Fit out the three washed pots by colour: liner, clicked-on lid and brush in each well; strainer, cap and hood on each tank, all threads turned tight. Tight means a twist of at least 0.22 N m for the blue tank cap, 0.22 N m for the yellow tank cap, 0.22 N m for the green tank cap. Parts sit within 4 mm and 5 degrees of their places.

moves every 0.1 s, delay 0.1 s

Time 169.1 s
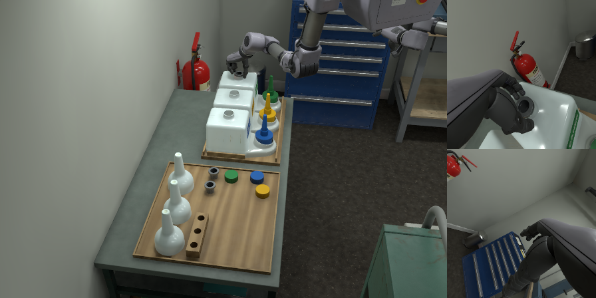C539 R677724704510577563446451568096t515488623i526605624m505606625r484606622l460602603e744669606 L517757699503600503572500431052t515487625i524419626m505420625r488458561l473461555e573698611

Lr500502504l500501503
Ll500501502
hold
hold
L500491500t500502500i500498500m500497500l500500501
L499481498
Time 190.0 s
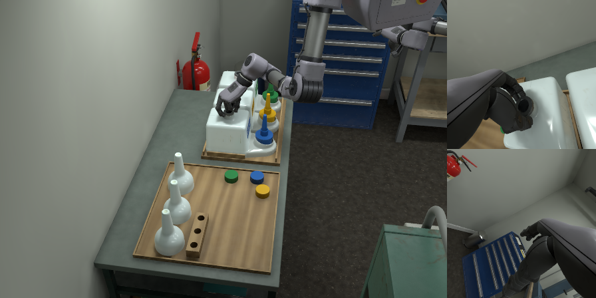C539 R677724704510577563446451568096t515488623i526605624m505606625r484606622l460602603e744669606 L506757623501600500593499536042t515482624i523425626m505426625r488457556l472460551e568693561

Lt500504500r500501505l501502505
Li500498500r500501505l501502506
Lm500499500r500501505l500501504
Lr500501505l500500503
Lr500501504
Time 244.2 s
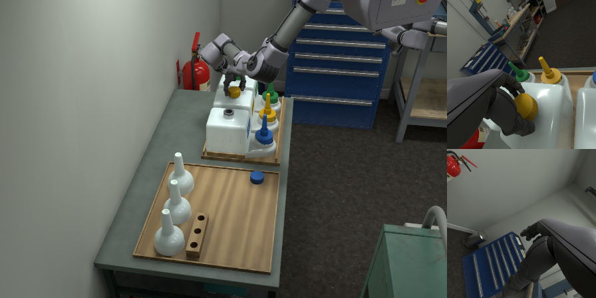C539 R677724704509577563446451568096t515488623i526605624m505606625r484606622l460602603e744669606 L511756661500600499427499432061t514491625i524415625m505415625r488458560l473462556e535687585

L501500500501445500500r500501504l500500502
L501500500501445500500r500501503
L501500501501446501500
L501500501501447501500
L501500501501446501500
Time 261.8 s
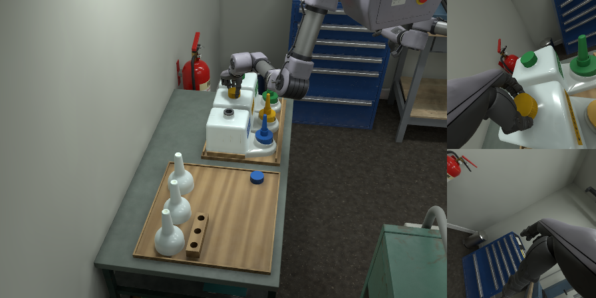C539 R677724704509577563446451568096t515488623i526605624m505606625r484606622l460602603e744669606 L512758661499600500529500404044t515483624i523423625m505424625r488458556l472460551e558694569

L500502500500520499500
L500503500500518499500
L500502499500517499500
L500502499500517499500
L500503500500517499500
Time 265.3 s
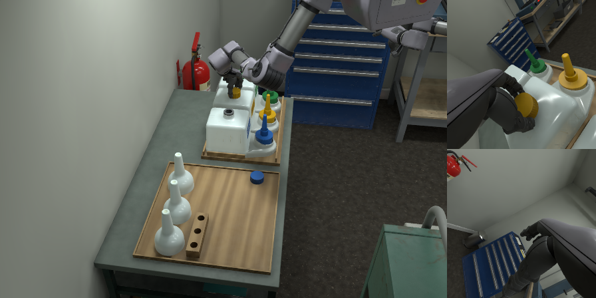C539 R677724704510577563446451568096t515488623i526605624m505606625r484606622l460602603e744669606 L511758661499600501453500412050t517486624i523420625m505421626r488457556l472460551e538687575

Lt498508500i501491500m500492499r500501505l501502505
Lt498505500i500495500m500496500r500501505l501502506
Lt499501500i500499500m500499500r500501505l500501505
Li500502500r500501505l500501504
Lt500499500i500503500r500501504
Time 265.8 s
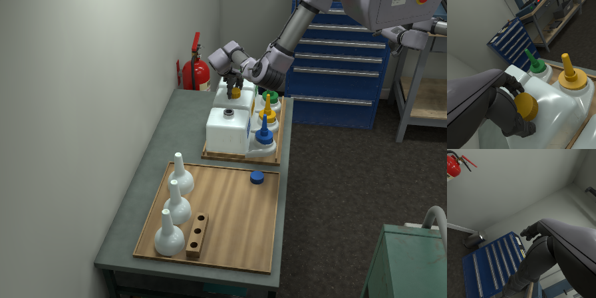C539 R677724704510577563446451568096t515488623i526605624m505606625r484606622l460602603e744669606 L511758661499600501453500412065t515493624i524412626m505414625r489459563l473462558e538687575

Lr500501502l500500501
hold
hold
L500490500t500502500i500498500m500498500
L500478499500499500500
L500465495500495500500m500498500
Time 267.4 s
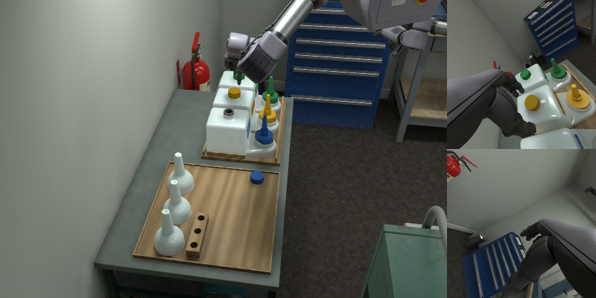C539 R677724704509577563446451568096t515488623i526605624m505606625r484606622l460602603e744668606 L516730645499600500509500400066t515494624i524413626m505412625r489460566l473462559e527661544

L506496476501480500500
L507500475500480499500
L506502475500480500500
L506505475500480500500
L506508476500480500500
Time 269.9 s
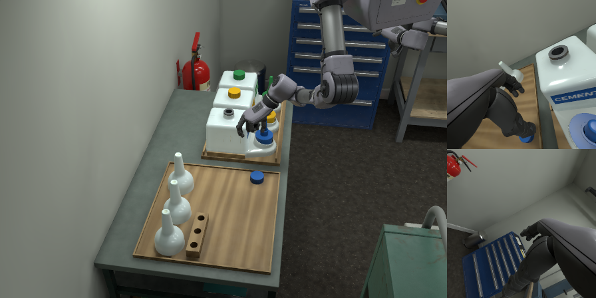C539 R677724704510577563446451568096t515488623i526605624m505606625r484606622l460602603e744669606 L528762593499600500596501527066t515494624i524413626m505412625r489460566l473462559e588677535

L503519484500481499500
L503519483499481500500
L503519484499481500500
L504519484500480500500
L504520484500480500500
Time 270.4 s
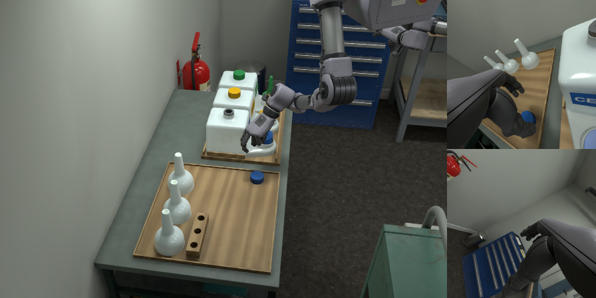C539 R677724704510577563446451568096t515488623i526605624m505606625r484606622l460602603e744669606 L530772585500600500581500559066t515494624i524413626m505412625r489460566l473462559e588681540

L504521483500481500500
L504525480499481500500
L504528477499484500500
L504526479500489499500
L504520484500495499500
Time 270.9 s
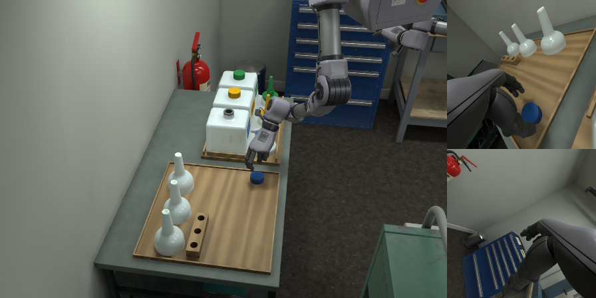C539 R677724704510577563446451568096t515488623i526605624m505606625r484606622l460602603e744669606 L532785575499600500559500581066t515494624i524413626m505412625r489460566l473462559e586685545

L501511491
hold
L500500500
hold
hold
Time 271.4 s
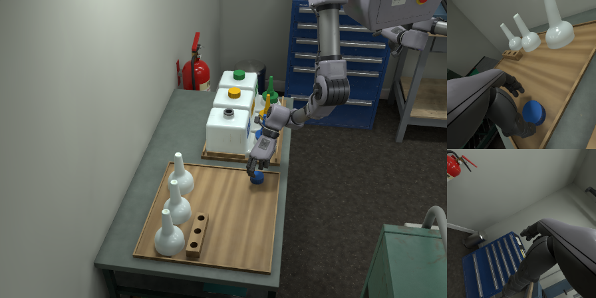C539 R677724704510577563446451568096t515488623i526605624m505606625r484606622l460602603e744669606 L533789571500600500557500582066t515494624i524413626m505412625r489460566l473462559e585686546

hold
L500506501t500498500
L500513501t500493500i500502500m500503500
L500519501t500498500i500501500m500501500
L500520499t500496500i500502500m500502500
L500518500t500502500
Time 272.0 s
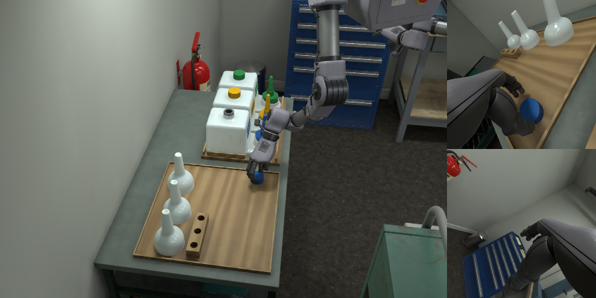C539 R677724704510577563446451568096t515488623i526605624m505606625r484606622l460602603e744669606 L533793571500600500557500582061t515490624i524414626m505414625r489460566l473462559e585688549

L500514500
L500507500
hold
L500500500
hold
Lt500498500i500501500m500502500
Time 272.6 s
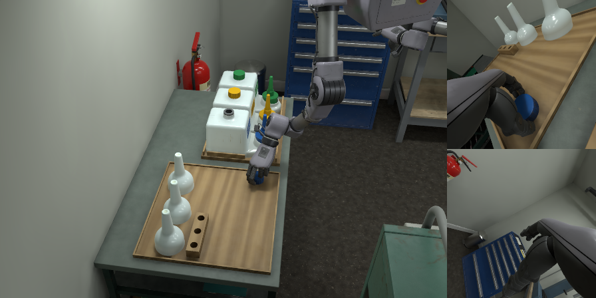C539 R677724704510577563446451568096t515488623i526605624m505606625r484606622l460602603e744669606 L533799571500600500557500582062t515491624i524415626m505415625r489460566l473462559e584690553

Lt500494500i500505500m500505500
Lm500505500
Lt500495500i500505500m500505500
Lt500496500i500505500m500505500
Lt500496500i500505500m500505500
Lt500501500i500501500m500505500
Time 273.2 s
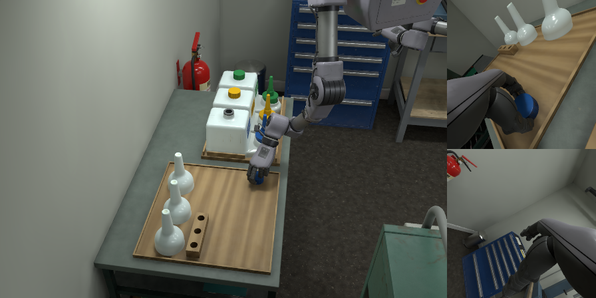C539 R677724704510577563446451568096t515488623i526605624m505606625r484606622l460602603e744669606 L533799571500600500557500582049t515485624i523421626m505421625r489460566l473462559e584690553

Lt500497500i500501500m500501500
Lt500491499i500504499m500503499r500500498l500500498
Lt501484498i500507499m500505498r500500497
L500498500r500500497l500500497
L500490501t501484498i499508499m500507498r500500497
L499478502500501500500t501485498r500500497l500500498
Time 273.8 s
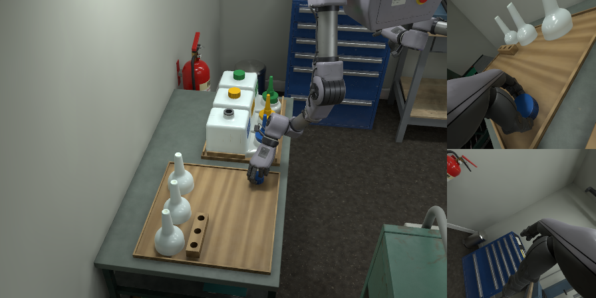C539 R677724704510577563446451568096t515488623i526605624m505606625r484606622l460602603e744669606 L533799571500600500557500582046t515484624i523422625m505423625r489460563l473462557e584690553

L495466508500504500500r500500497l500500498
L492456514500508500500r500499497l500500498
L489451520500511500500
L487449524500512500500r500499498l500499498
L485450527500513500500
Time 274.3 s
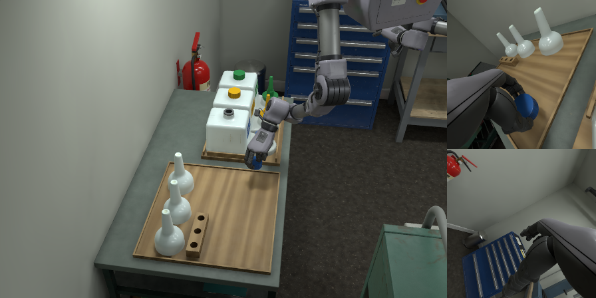C539 R677724704510577563446451568096t515488623i526605624m505606625r484606622l460602603e744669606 L530781577500600500564500577046t515484624i523422625m505423625r488459559l473462554e585684543

L485453528500513500500r500499498l500499498
L483454531500513500500
L482457535500513500500
L479463540501513500500t502485498r500499499l500499499
L478469542501512500500
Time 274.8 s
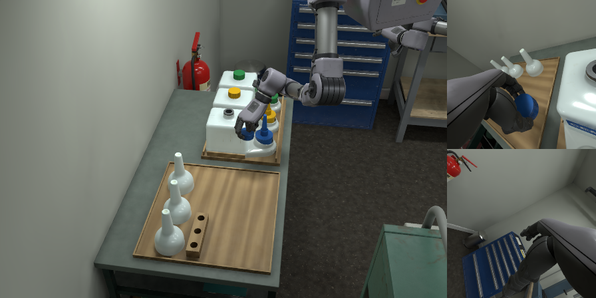C539 R677724704509577563446451568096t515488623i526605624m505606625r484606622l460602603e744669606 L522756592500600500580500560046t515484624i523422625m505423625r488458556l473461552e579681539

L477473544500512500500
L478476542500511501500
L483483534500507500500
L487488524500503500500
L493494513
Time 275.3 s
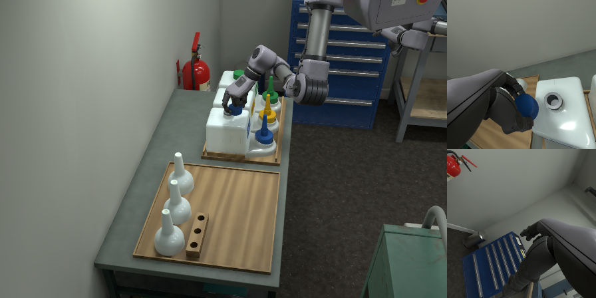C539 R677724704510577563446451568096t515488623i526605624m505606625r484606622l460602603e744669606 L511743612500600500590500544046t515484624i523422625m505424625r488457556l472460551e568687548

hold
hold
hold
L496502508
L492504516
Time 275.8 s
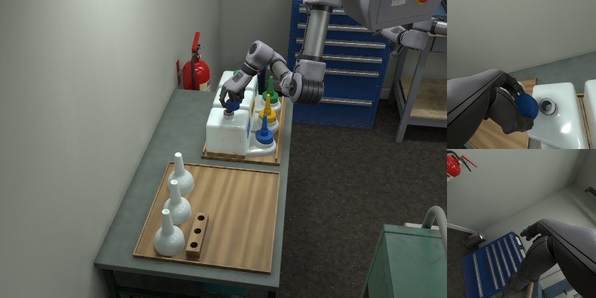C539 R677724704510577563446451568096t515488623i526605624m505606625r484606622l460602603e744669606 L509742615500600500590500544046t515484624i523422625m505424625r488457556l472460551e567688551

L490508520
L492512518
L495513511
L498512504
L500511499
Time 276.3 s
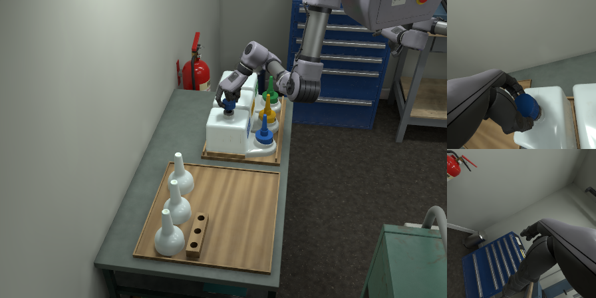C539 R677724704510577563446451568096t515488623i526605624m505606625r484606622l460602603e744669606 L506747623500600500590500544046t515484624i523422625m505424625r488457556l472460551e566693561

L501510500
L500506500
hold
hold
L500500500
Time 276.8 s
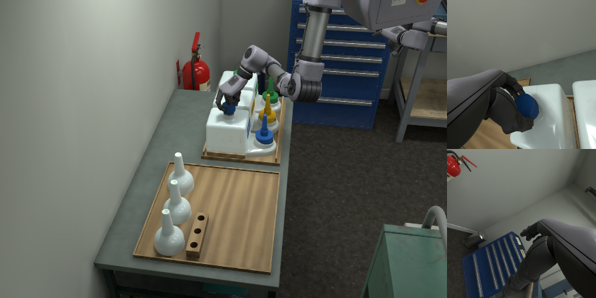C539 R677724704510577563446451568096t515488623i526605624m505606625r484606622l460602603e744669606 L506750623500600500590500544046t515484624i523422625m505424625r488457556l472460551e567693562

hold
L500502500
L500504500
L500506500
L500506500
L500506500
L500506500
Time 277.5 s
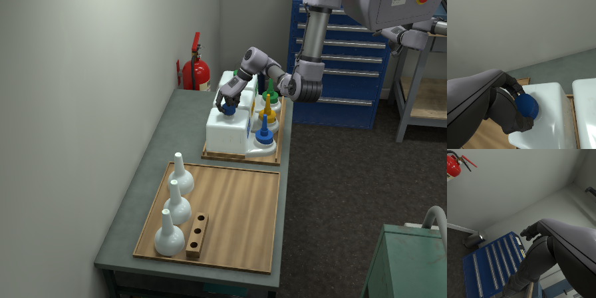C539 R677724704510577563446451568096t515488623i526605624m505606625r484606622l460602603e744669606 L506752623500600500590500544046t515484624i523422625m505424625r488457556l472460551e568694562

L500506500
L500506500
L500506500
L500504500
hold
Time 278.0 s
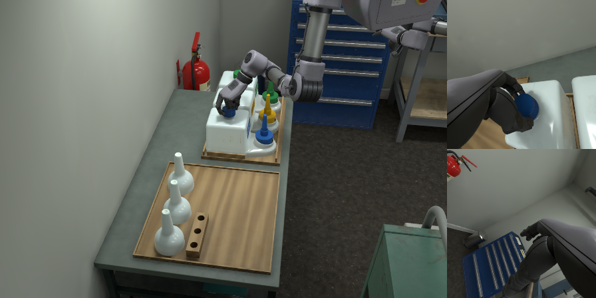C539 R677724704510577563446451568096t515488623i526605624m505606625r484606622l460602603e744669606 L506755623500600500590500544046t515484624i523422625m505424625r488457556l472460551e568694563

hold
L500501500500511500500
L500501500500524500500
L500501499500539500500
L500501500500549500500
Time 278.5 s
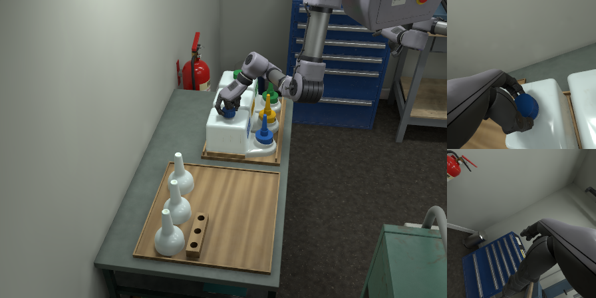C539 R677724704510577563446451568096t515488623i526605624m505606625r484606622l460602603e744669606 L505756623500600500595500530046t516484624i523422625m505424625r488457556l472460551e568692559

L500501500500554500500
L500501500501557500500
L500501499501556500500
L501501499501554500500
L501501499501550500500t500485497m500507499
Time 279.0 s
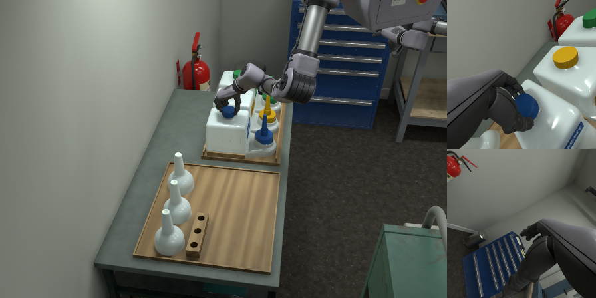C539 R677724703509577563446451568096t515488623i526605624m505606625r484606622l460602603e744668606 L505756623500600500582500442046t516484624i523423625m505424625r488457556l472460551e556677539

L500500499501544499500
L500500499500540499500
L500501500500537500500
L500501499500535500500
L500501499499534500500
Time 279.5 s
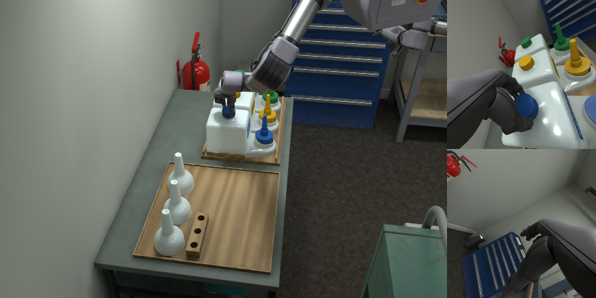C539 R677724704509577563446451568096t515488623i526605624m505606625r484606622l460602603e744669606 L505756623500600500518500402046t515484624i523422625m505423625r488457556l472460551e535662537

L500501499499534500500
L500501499499536499500
L500500499499538499500
L500500499499545499500
L500501500499551499500
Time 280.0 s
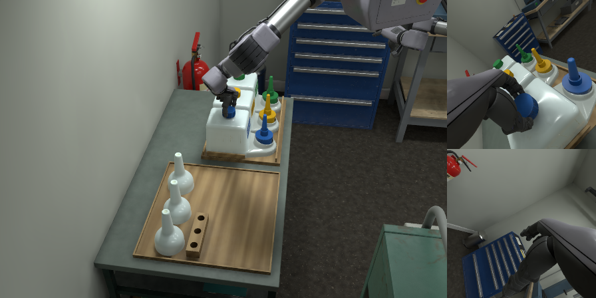C539 R677724704510577563446451568096t515488623i526605624m505606625r484606622l460602603e744669606 L505756623499600500457500410046t515483624i523422625m505423625r488457556l472460551e520655547

L500500500499555499500
L501500500499554500500
L500500500499546500500
L500500500499534500500
L500500499498519500500
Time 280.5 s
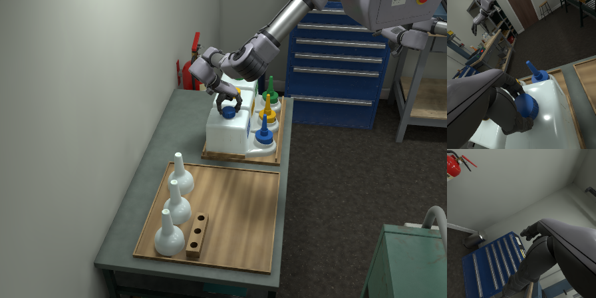C539 R677724704510577563446451568096t515488623i526605624m505606625r484606622l460602603e744669605 L505756623500600501403500475046t515484624i523422625m505423625r488457556l472460551e523671562

L500500499498507500500
hold
hold
Lt501489499i500506500m500505499
Lt500496500i500502500m500502500
Lt500501500i500499500m500499500
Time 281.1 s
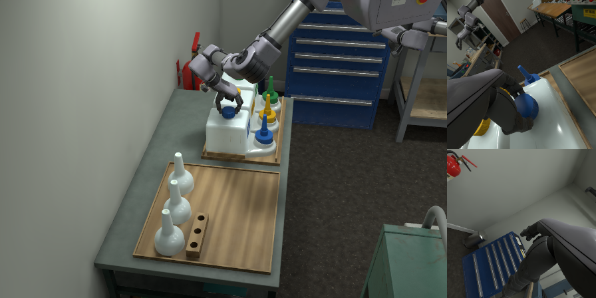C539 R677724704510577563446451568096t515488623i526605624m505606625r484606622l460602603e744669606 L505756623500600500400500492047t515485624i523422626m505423626r488457556l472460551e524675567

L500499500
Li500499500m500499500
Lt500501500i500499500m500499500
Lt500503500i500497500m500497500
Lt500506500i501494500m500493500r500501503l500501502
Lt500505500i500495500r500501505l500501504
Lt500503500r500501505l500501504
